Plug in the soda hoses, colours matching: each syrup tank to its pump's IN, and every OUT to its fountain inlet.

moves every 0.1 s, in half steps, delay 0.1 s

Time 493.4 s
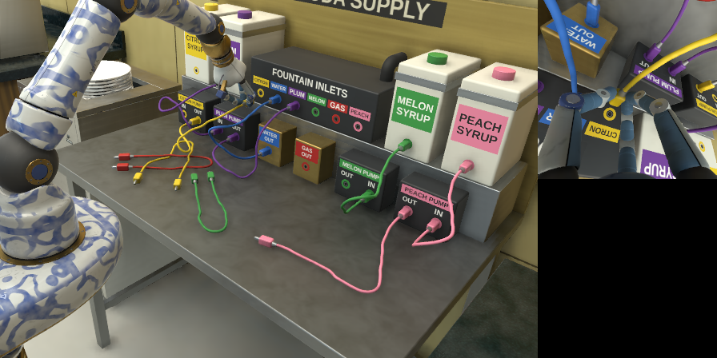C529 R487619577531586540425496566008t500474645i505502647m496502647e430536485

hold
hold
hold
R499486512492498507500
R502474521486496512500
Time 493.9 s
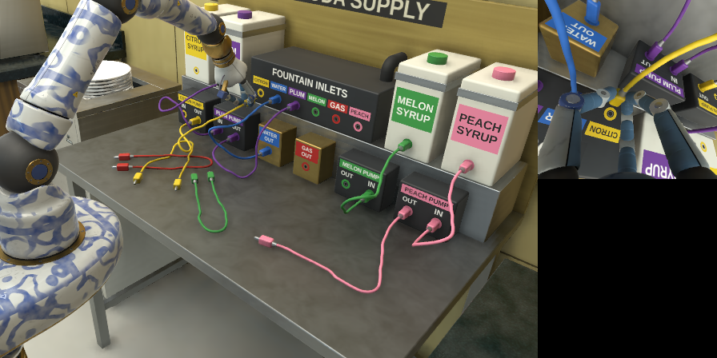C529 R487619577532586540425496566008t500474645i505502647m496502647e430537485

R508480523488498509500
R511492518
R512498514
R513500512
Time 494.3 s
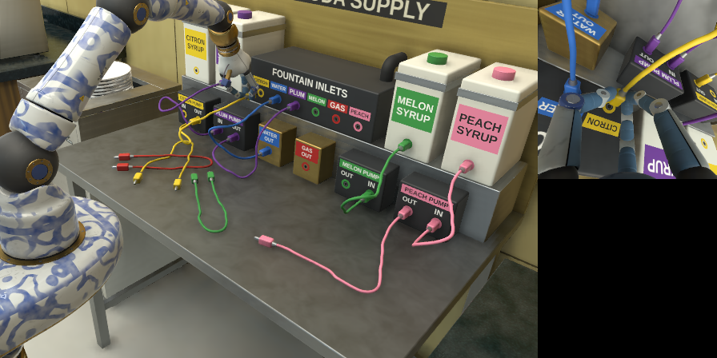C529 R488615581526590534425497566008t500474645i505502647m496502647e433542490

R512500511
R509500512
R510498513
R514498515
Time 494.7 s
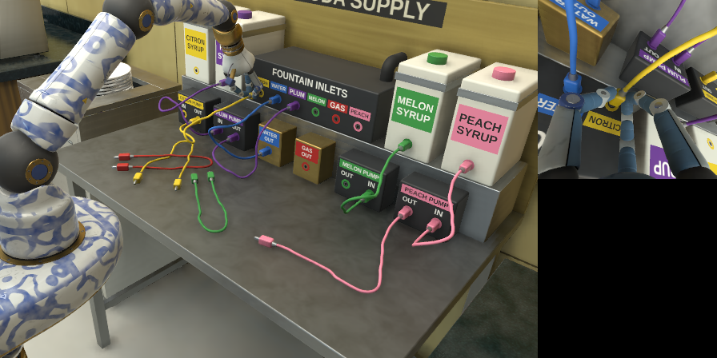C529 R491615584526590534424497565008t500474645i505502647m496502647e435546492

R517500520
R519500522
R517502520
R516500519503498500500i465482467
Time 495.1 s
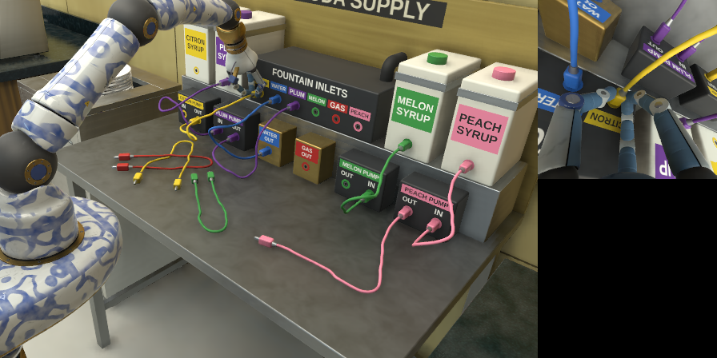C529 R493615586526591534425497566008t500474645i506501647m497502646e437550495

hold
R514500515m531482469
R507500508
R500500500
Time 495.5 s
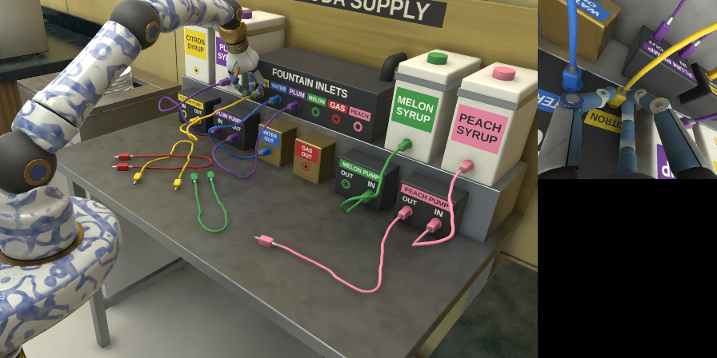C529 R493615587525591533425496566008t500474645i507501647m498502646e437551496

R500500500
R502500501
hold
hold
